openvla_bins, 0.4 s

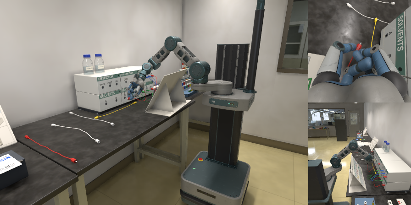R -170 -34 1363, -44 84 -32, -54 4 84, 0, tips 0 -26 160, 5 0 152, 0 -12 139, 23 0 98. Base. Camera 1250, -2 -96 -29

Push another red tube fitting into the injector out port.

144 58 142 130 181 143 0 128 128 128 128 128 128 128 128 128 128 128 128 128 128 128
